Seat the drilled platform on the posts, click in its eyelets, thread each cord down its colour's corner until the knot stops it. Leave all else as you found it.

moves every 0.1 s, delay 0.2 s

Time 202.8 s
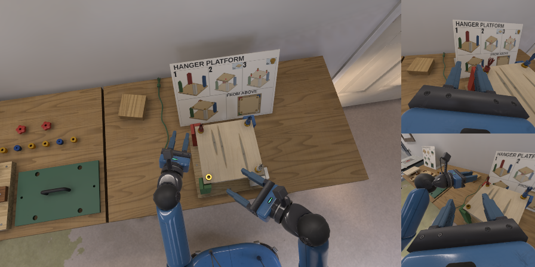C570 R524692283427538557561500579064e592730203 L480716329512534593599506485033e487728200

L475545536482495500500
L477544534480495499500
L478541531480495499500
L482533524482496499500
L488524516484497499500
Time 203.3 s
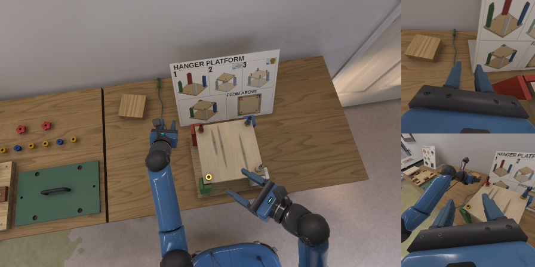C570 R524692283427538557561500579064e592730203 L466740349503563577600502494033e481716223

L493514508489498500500
L497507503493499500500
L499503501
hold
hold
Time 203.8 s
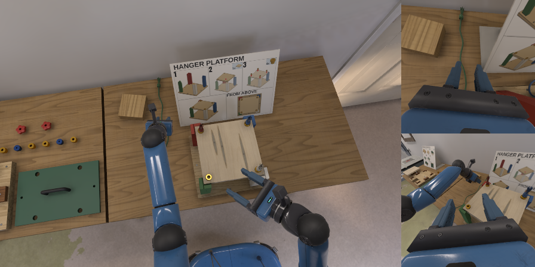C570 R524692283427538556561500579064e592730203 L461750356501579562600500498033e477702241

hold
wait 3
B504500500
B509500500
B514501500
B518501501
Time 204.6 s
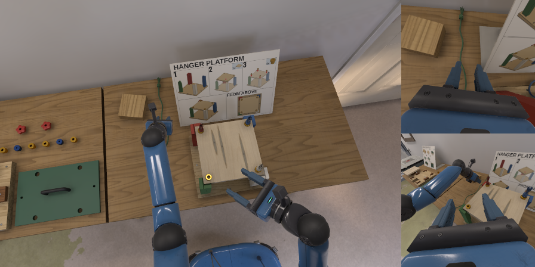C570 R524692283427537557561500579064e592730204 L461750356501579562600500498033e477701242

B522501501
B525501501
B528501500
B530501500
B532501501
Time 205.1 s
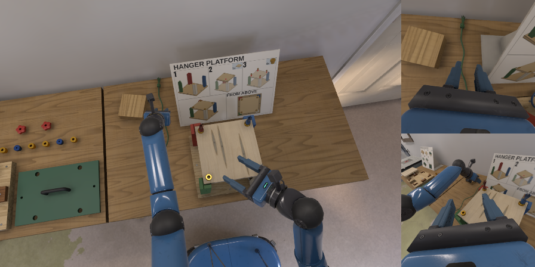C570 R522692294426538556561500579064e590730214 L458750366501579562600500499033e475701252

B533501501
B534501501
B533501501
B532501501
B530502500
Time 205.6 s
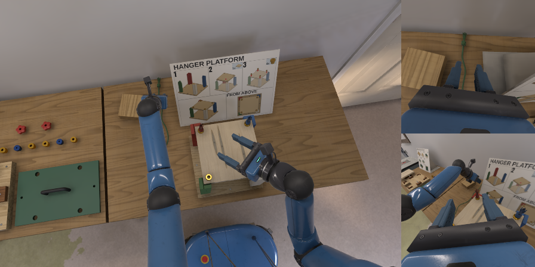C570 R518692311426538556560500580064e586730232 L454750384501579562600500499033e471701270

B528502500
B526501501
B523500501
B518500500
B514501500
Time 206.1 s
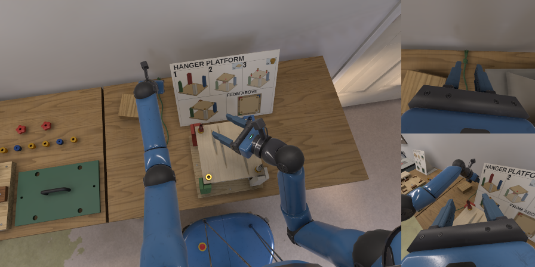C570 R515692326426538556560500580064e583730249 L451750399501579562600500499033e468701286

B510501501
B505500500
R500499498
hold
hold
